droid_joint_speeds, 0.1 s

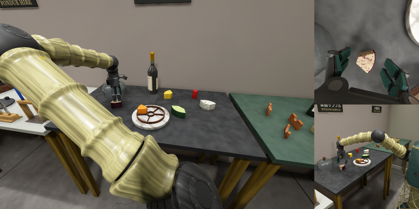R joints 123 1 -71 93 56 -72 66, 602 -721 80, 0 0 -100, -53 85 0, 89. Torso joints 568. Base. Head -70 32. Camera 81 -85 491, 29 -80 -53, -94 -34 0

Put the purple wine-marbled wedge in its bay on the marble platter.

[-0.02, 0.01, 0.03, 0.02, 0.02, 0.04, -0.01, 0.21, 0.000, 0.000, 0.000, 0.00, 0.00, 0.00]
